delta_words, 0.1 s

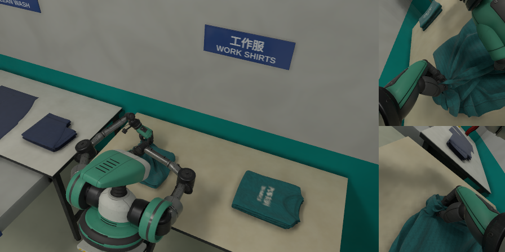R -336 1503 1378, 0 100 0, -87 0 49, 2, tips 14 35 125, 22 52 126, 2 52 127, -13 47 122, -28 49 110. L -242 1466 1532, 3 100 7, -93 0 37, 2, tips 15 -35 125, 22 -52 126, 2 -52 126, -13 -48 122, -28 -49 110. Base. Camera 2336, 1 65 76, 100 -2 0

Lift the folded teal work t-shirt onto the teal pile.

R left 1 down 1 away 1 close 2t507544476i496475487m503485491r500501500l500501500 L right 0 close 2t507454473i496527486m503514493r500500499l501499500 B500500500
